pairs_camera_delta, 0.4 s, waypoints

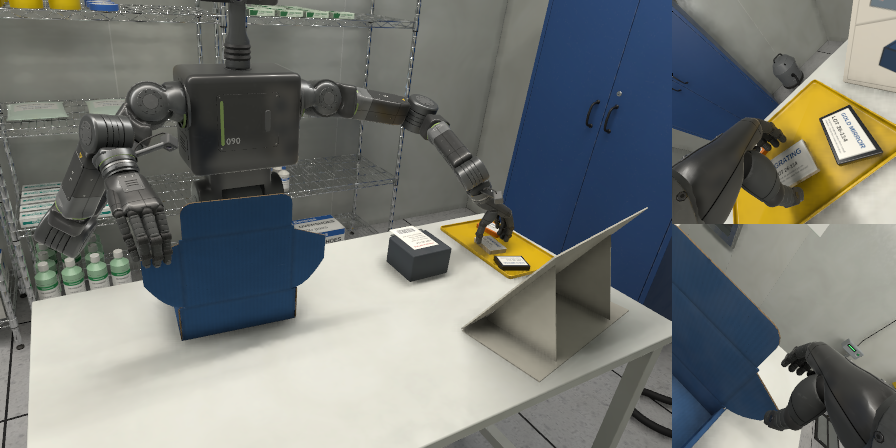R -313 46 839, 6 95 30, 62 20 -76, 71, tips 15 4 125, 21 90 126, 4 89 126, -12 90 122, -27 91 109. L 443 40 1383, -7 89 44, -94 8 -32, 72, tips 15 -4 124, 21 -91 125, 4 -91 125, -13 -91 122, -27 -92 108. Base. Camera 658, 6 -89 -45

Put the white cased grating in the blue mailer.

R: position x=+0 y=+0 z=+0 grip=-1 thumb thumb_x=+0 thumb_y=+1 thumb_z=+0 middle middle_x=+0 middle_y=-1 middle_z=+0 ring ring_x=+0 ring_y=+0 ring_z=+0 little little_x=-1 little_y=+1 little_z=-1 | L: position x=-1 y=+12 z=+6 rotation rx=+0.0 ry=+0.1 rz=-0.3 grip=+1 thumb thumb_x=+0 thumb_y=+0 thumb_z=+0 index index_x=+0 index_y=+0 index_z=+0 middle middle_x=+0 middle_y=+0 middle_z=+0 ring ring_x=+0 ring_y=+0 ring_z=+0 little little_x=+0 little_y=+1 little_z=+1
